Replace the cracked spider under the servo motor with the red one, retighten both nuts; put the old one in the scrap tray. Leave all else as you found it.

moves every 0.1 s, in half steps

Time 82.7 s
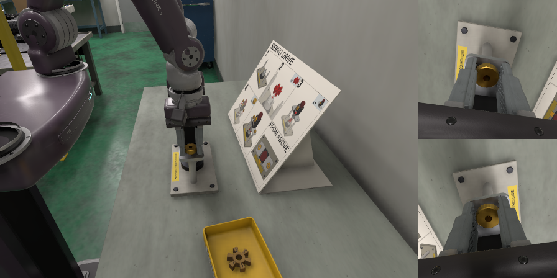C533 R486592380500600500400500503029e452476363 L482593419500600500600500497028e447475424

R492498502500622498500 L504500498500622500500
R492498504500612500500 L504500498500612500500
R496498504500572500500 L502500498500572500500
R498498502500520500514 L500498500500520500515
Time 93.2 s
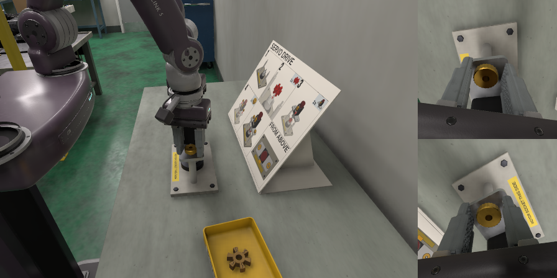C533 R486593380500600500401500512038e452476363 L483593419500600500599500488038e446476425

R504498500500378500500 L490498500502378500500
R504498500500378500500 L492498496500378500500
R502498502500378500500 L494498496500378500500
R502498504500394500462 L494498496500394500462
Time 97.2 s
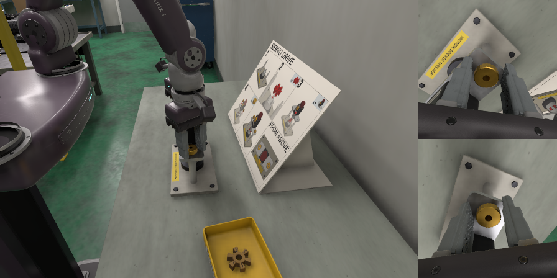C533 R487593381500600500421500438038e453477363 L481593418500600500579500561038e446476424

R500498500500478500500 L496500498500478500500
R494498496500566498500 L500498502500566500500
R494498496500612498500 L502498504498612500500
R492498498500622500500 L504498502500622500500
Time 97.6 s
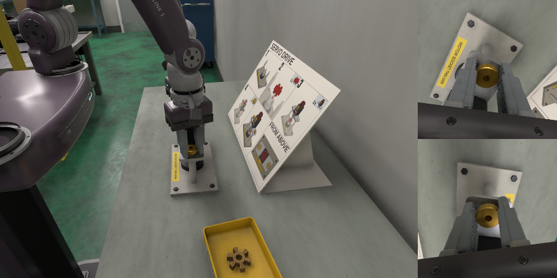C533 R487593380500600500405500470028e453477363 L482593419500600500595500531029e446476425

R492498498500624500500 L504498502500626500500
R492498500500622500500 L504498500500624500500
R492498502500622500500 L504498498500622500500
R494498502498614500500 L504498498500612500500
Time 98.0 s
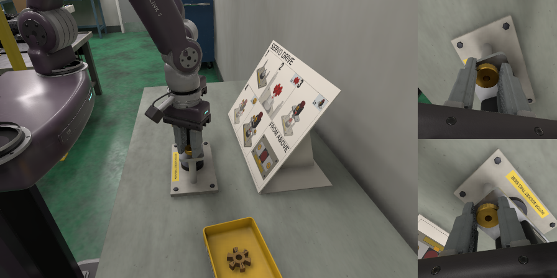C533 R485593380500600500411500546028e452476363 L483593418500600500589500454029e446476424

R496498502500572500500 L502498498500572500500
R498498500500520500515 L500498500500520500514
R502498498500456500510 L498498502500456500509
R504498498500406500500 L494498502500406500500
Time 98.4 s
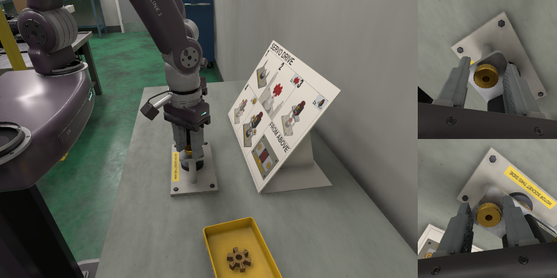C533 R485593381500600500421500561039e452477363 L483593418500600500579500438043e447476424

R504500498502382500500 L492498502500382500500
R502500498502378500500 L492498500502378500500
R504498500500378500500 L492498498502378500500
R504498500500378500500 L492500498500378500500
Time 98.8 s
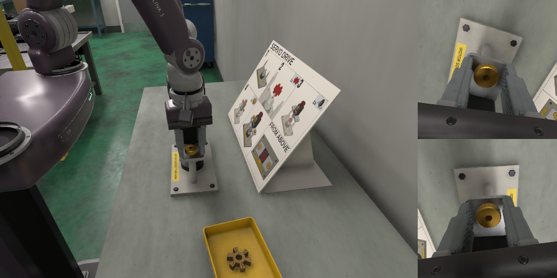C533 R487593381500600500405500468038e453477363 L482593419500600500595500532038e446476424

R504498502500378500500 L492500496500378500500
R502498504502396500462 L494498496500396500462
R498498502500478500500 L496498498500478500500
R496500498500566498500 L500498502500566500500
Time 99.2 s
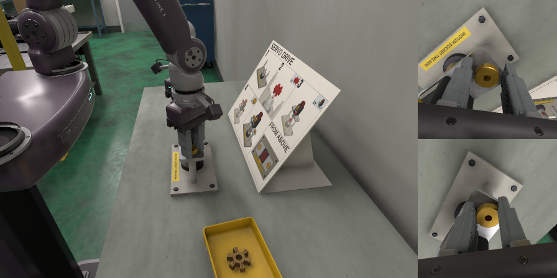C533 R487593381500600500427500432028e453477363 L481593418500600500574500568038e446476424

R494500496500614498500 L502500504500612500500
R492500496500624500500 L504500504500622500500
R492500498500622500500 L504500502500622500500
R492500500498622500500 L504500500500624500500
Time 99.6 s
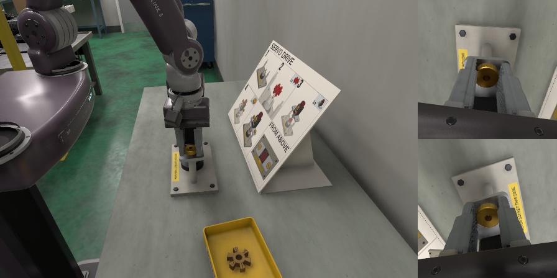C533 R486593380500600500401500514028e452477363 L482593419500600500599500486028e446476425

R492500502498622500500 L504500498500622500500
R494500502500614500500 L504500498500614500500
R496498502500572500500 L502500498500570500500
L500500500500526500500
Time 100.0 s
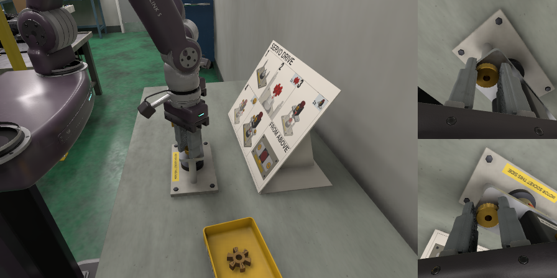C533 R485593381500600500430500571028e452477364 L483593418500600500570500429028e447476424

hold
hold
R502498498500452500514 L498500502500450500515
R504498496502402500510 L496498504500402500510
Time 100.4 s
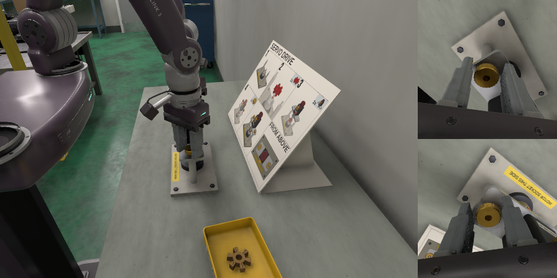C533 R485593381500600500422500562037e452477364 L483593418500600500578499438037e447476424

R504500496502380500500 L492498502502380500500
R502498498500378500500 L490498500502376500500
R502498500500378500500 L492498498500378500500
R504498502500378500500 L492498498500378500500
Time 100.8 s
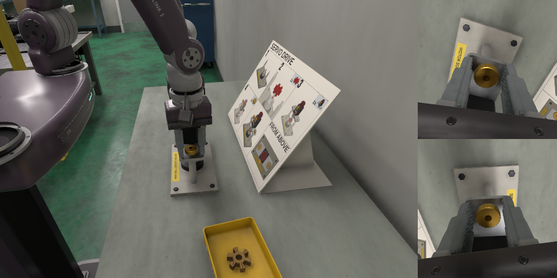C533 R486593380500600500405500468038e453477363 L482593419500600500595500532038e446476425

R504500504502380500500 L492500496500380500500
R502498504502396500462 L494500496500396500462
R500498500500476500500 L498498500500476500500
R496498496498566500500 L500498502500566500500
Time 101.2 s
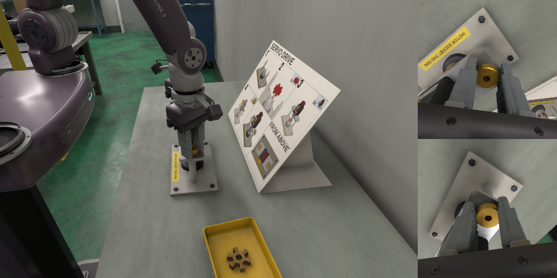C533 R487593381500600500432500426028e453477363 L481594418500600500568500573028e446476424

R494498496498614498500 L502498504500614500500
R492498496498624498500 L504498502500622500500
R492498498500624500500 L504498502500622500500
R492498500500622500500 L504498500500622500500
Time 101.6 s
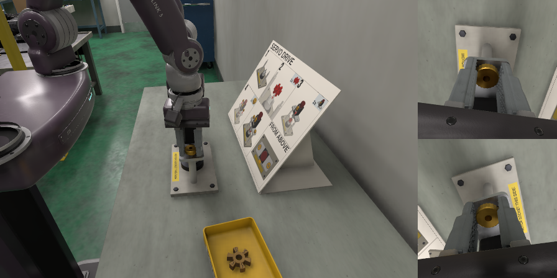C533 R486593380500600500401500515028e452477363 L482594419500600500599500486028e446476425

R492498500500622500500 L504498498500622500500
R494498502500612500500 L504498498500614500500
R496498502500572500500 L502498498500572500500
R498498500500520500514 L500498500500520500515
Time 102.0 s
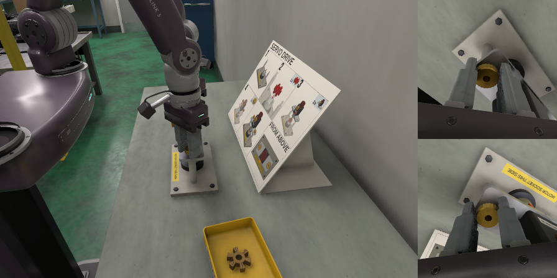C533 R485593381500600500430500571028e452477363 L483594418500600500570500429028e447476424

R500498498500456500510 L498498502500456500510
R502498496500406500500 L494498502500406500500
R504498496500382500500 L492498502500382500500
R504498498500378500500 L492498500502378500500
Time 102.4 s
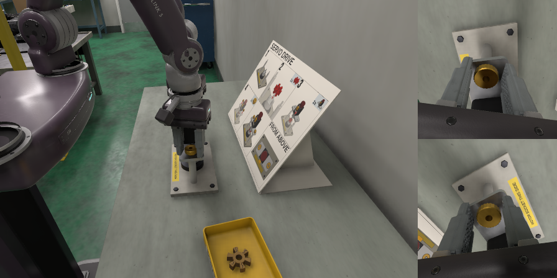C533 R486593380500600500401500512038e452477363 L482594419500600500599500488038e446476425

R504498500500378500500 L492498498502378500500
R504500502500378500500 L492498498500378500500
R504500504502378500500 L492498496500378500500
R502498504502396500462 L494498496500394500462
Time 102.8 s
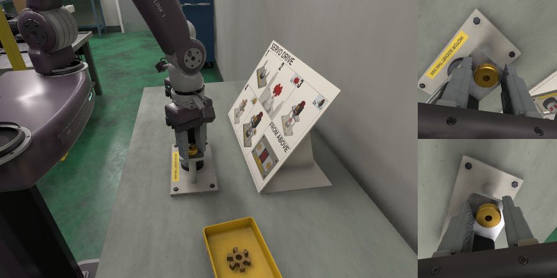C533 R487593381500600500428500431035e453477363 L481593418500600500573500569033e446476424

R500498500500476500500 L496500498500476500500
R496498498500566498500 L500500502500566500500
R494498496500612498500 L502500504500612500500
R492498496500624500500 L504500504500622500500
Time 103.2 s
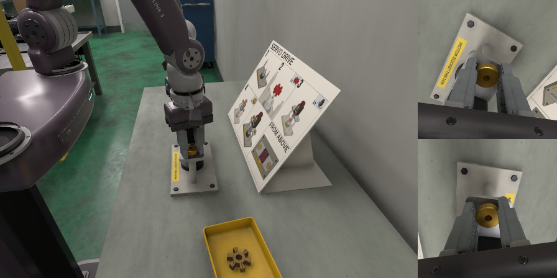C533 R486593380500600500405500470028e453477363 L482593419500600500595500530028e446476424

R492498498498624500500 L504500502500624500500
R492498500498622500500 L504500500500624502500
R492498500500620500500 L504500500500622502500
R494498502500614500500 L504498498500612500500
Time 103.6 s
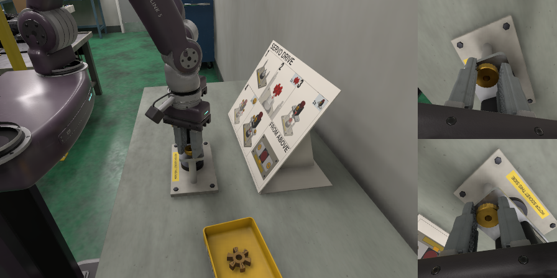C533 R485593381500600500416500555028e452477363 L483594418500600500583500445028e446476424

R496498502500574500500 L502498498500572500500
R498498500500522500515 L500498500500522500515
R500498498500456500510 L498498502500456500510
R502498496500404500500 L494498504500404500500
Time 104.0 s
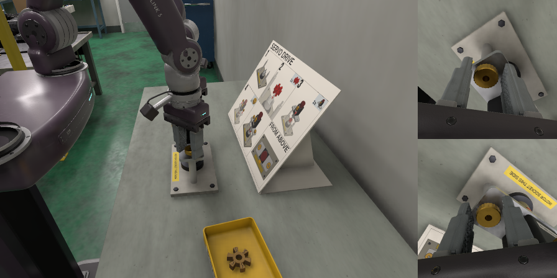C533 R485593381500600500421500562038e452477363 L483593418500600500579500438038e447476424

R504498496500382500500 L492500502500382500500
R504498498502378500500 L492498500502378500500
R504498500502378500500 L492498498502378500500
R504498502500376500500 L492498496500376500500
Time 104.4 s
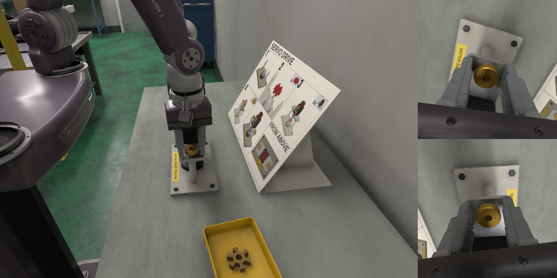C533 R487593380500600500405500468038e453477363 L482594419500600500595500532038e446476425

R504500504500378500500 L494498496500378498500
R502500504500396500462 L494498496502396500462
R498498500500476500500 L496500500500478500500
R496498496500566500500 L500500502500566500500
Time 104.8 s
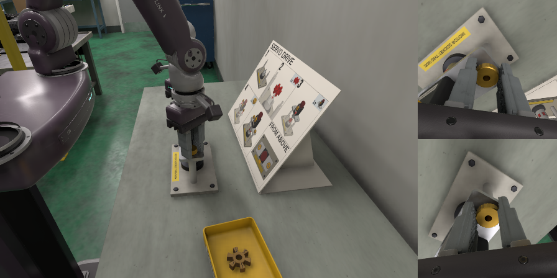C533 R487593381500600500427500432029e453477364 L481593418501600500574500568028e446476424

R494498496500612498500 L502500504500612500500
R492498496500624498500 L504500504500622502500
R492498498500624500500 L504500502500624502500
R492498500500622500500 L504500500500624500500
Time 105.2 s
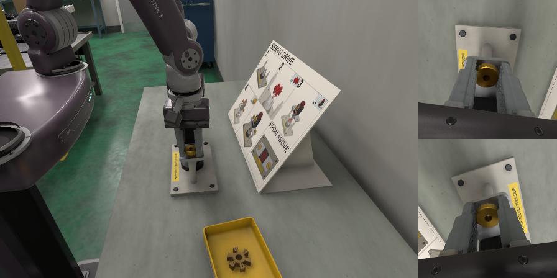C533 R486593380500600500400500503028e452477363 L482594419500600500600500497028e446476425

R492498500498622500500 L504500500500622500500
R494498502498614500500 L504500498500614500500
R496498502500574500500 L502500498500574500500
R498498500500520500514 L500500500500520500515
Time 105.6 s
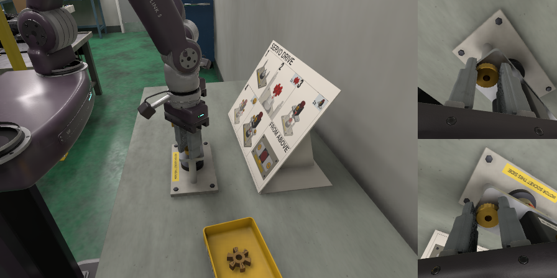C533 R485593381500600500430500571028e452477364 L483594418500600500570500429029e447476424

R500498498500456500509 L498500502500456500510
R502498496502406500500 L494498502500406500500
R504498496502382500500 L492498502500382500500
R506498498500376500500 L492498500500376500500
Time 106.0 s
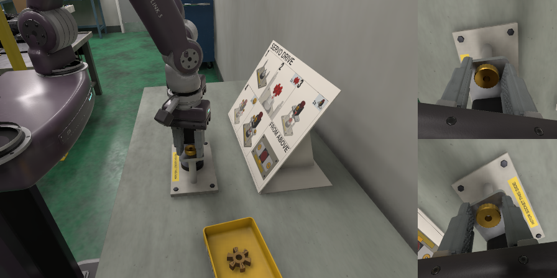C533 R486593380500600500401500512037e452477363 L482594419500600500599500488038e446476425

R506498500500376500500 L492498498502376500500
R504498502500378500500 L492498498502378500500
R502498502500380500500 L494498496500380500500
R502498504500396500462 L494498496500396500462
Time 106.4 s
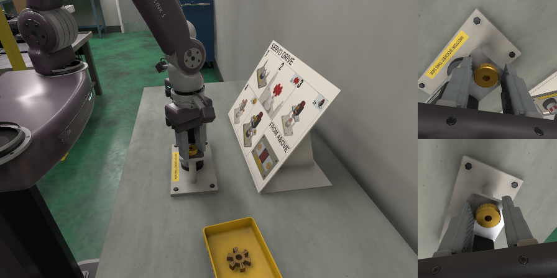C533 R487593381500600500421500438037e453477363 L481594418500600500579500562038e446476424

R500498502500478500500 L496500498500478500500
R496498498500566500500 L500500502500566500500
R494500496500614500500 L504498504500612500500
R492500498500622500500 L504498504500622500500
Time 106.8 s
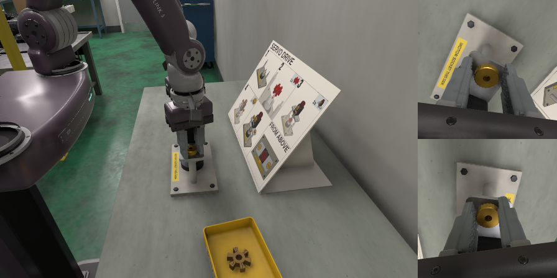C533 R487593380500600500405500470028e453477363 L482594419500600500595500530035e446476424

R492500498500624498500 L504498502500622500500
R492500500498622498500 L504500500500622500500
R492500502498620500500 L504500498498620500500
R494500502500612500500 L504498498498612500500
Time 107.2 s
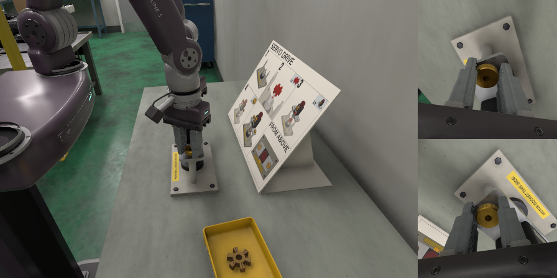C533 R485593381500600500416500555028e452477363 L483594418500600500584500445028e447476425

R496500502500572500500 L502498498500572500500
R498500500500528500500
hold
L498498500500500500500
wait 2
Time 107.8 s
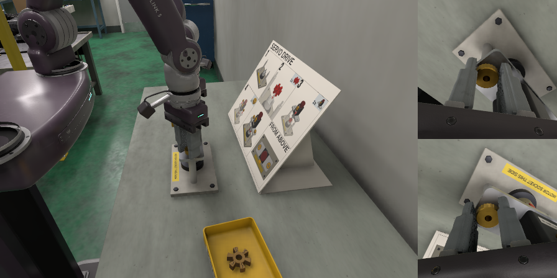C533 R485593381500600500430500572028e452477364 L483594418500600500570500428028e447477424

R502498498502450500515 L496498502500452500515
R504498496502402500509 L494498502502402500510
R504498498500380500500 L492498502502380500500
R504500500500378500500 L492498500500378500500
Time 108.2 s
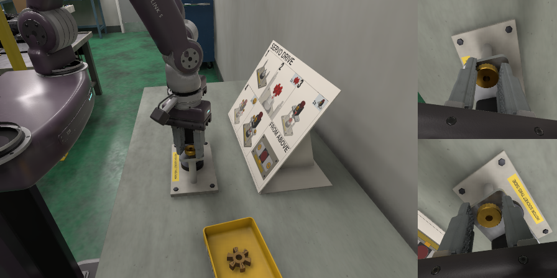C533 R486593380500600500403500523037e452477363 L482594419500600500597500477028e446476425

R504500500500378500500 L492500500500378500500
R504498500500378500500 L492498498502378500500
R502498502502378500500 L492498496502378500500
R502498504502396500462 L494498496500396500462
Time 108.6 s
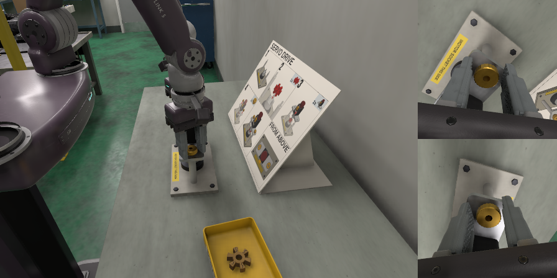C533 R487593381500600500421500439037e453477363 L481594418500600500579500561038e446476424

R500498500500478500500 L498500498500478500500
R496498498498566500500 L500500502500566500500
R494498496498612500500 L502500502500612500500
R492498496500622500500 L504500502500622500500
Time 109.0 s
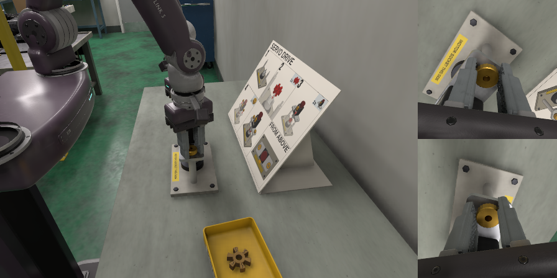C533 R487593381500600500414500449028e453477363 L481594418500600500586500551029e446476424

R492498498500624498500 L504500500500624502500
R492498500498622500500 L504500500500622502500
R492498502498622500500 L504500498500622500500
R494498502500612500500 L504500496500612500500
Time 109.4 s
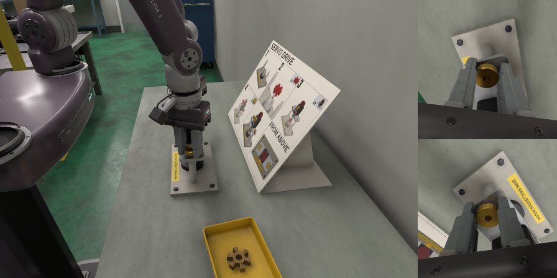C533 R485593381500600500411500546028e452477363 L483594419500600500589500454029e447476424

R496498502500572500500 L502500498500572500500
R498498500500520500514 L500500498500520500514
R502498498500456500510 L496500500500456500509
R502498496502406500500 L494498502500406500500
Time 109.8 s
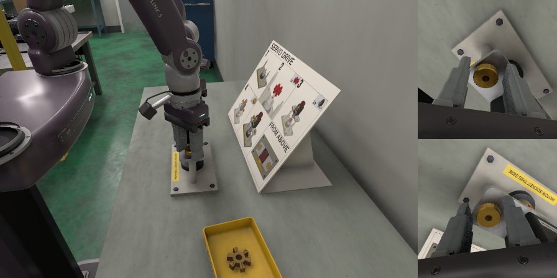C533 R485593381500600500421500561038e452477364 L483594418500600500579500438038e447477424

R502498498502382500500 L492498504500382500500
R502498498500378500500 L492498502500378500500
R504498500500378500500 L492498498502378500500
R506500502500378500500 L494498498502378500500
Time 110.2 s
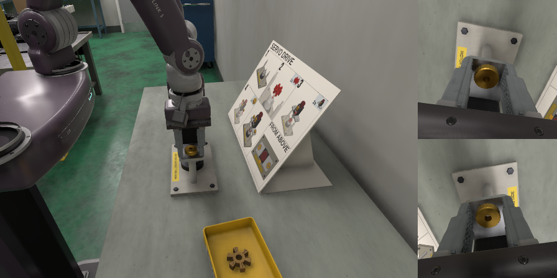C533 R486593380500600500402500478038e453477363 L482594419500600500598500521038e446476425

R504500504502380500500 L494498496500378500500
R502498504502394500462 L494498496500394500462
R498498500500478500500 L496498498500478500500
R496498496500566498500 L500498502500566500500
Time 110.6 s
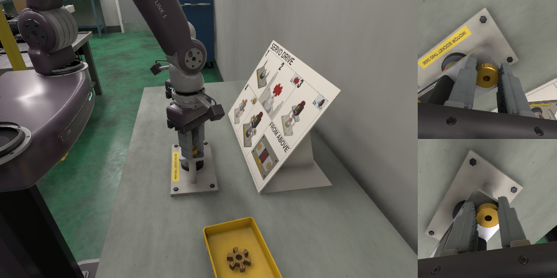C533 R487593381500600500436500423028e453478363 L481594418500600500565500576028e446476424

R494498496500612498500 L502498504500612500500
R492498496498624500500 L504498502500624500500
R492498498498624500500 L504498502500624500500
R492498500498622500500 L504498500500624500500
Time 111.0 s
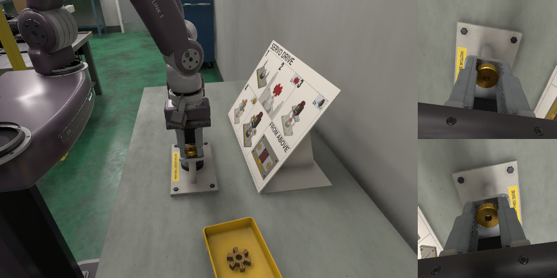C533 R486593380500600500400500503028e452477363 L482594419500600500600500497028e446476424

R492498500500622500500 L504498498500622500500
R494498502500614500500 L504498498500614500500
R496498502500572500500 L502498498500572500500
R498498500500522500514 L500498500500522500514
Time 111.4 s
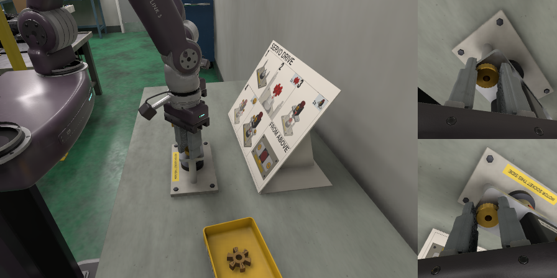C533 R485593381500600500429500570028e452477364 L483594418500600500571500430028e447477424

R500498498500456500510 L496498502500456500510
R502498496500406500500 L494498502500404500500
R504498496500382500500 L492500502500380500500
R504498498500376500500 L492498500500378500500
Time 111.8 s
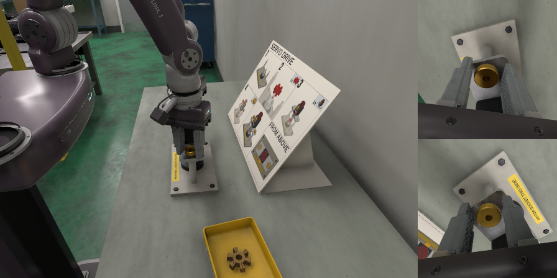C533 R486593380500600500403500524038e452477363 L482594419500600500597500477038e446476425

R504500500500376500500 L492498498500378500500
R504500502502378500500 L492498498502378500500
R504498504502380500500 L492500496502378500500
R502498504500396500462 L494500496500396500462
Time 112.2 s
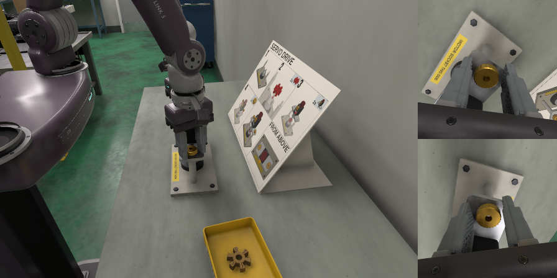C533 R487593381500600500421500439038e453477363 L481594418500600500579500561038e446476424

R498498500500476500500 L498498498500478500500
R496498496500566500500 L500498502500566500500
R494498496500612498500 L502498504500612500500
R492498496498622498500 L502498504500622500500
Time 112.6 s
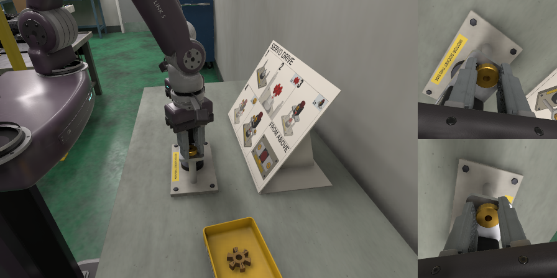C533 R487593381500600500414500449028e453477363 L481594418501600500586500551028e446476424

R492498498498624500500 L504498502500624502500
R492498500500624500500 L504498500500624502500
R492498502500620500500 L504498498500622500500
R494498502500612500500 L504498498500612500500
